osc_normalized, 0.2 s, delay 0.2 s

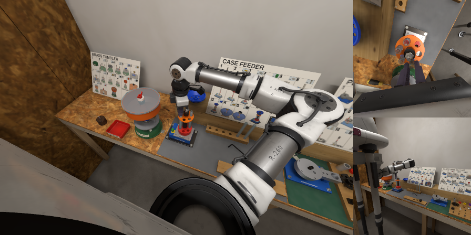R 639 170 209, 0 0 -100, -86 -52 0, 14. Base. Camera 241 29 670, 60 24 -77, 37 -93 0

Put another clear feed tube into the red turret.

[0.001, 0.000, -0.066, 0.000, 0.000, 0.000, 0.56, 0.000, 0.000, 0.000]
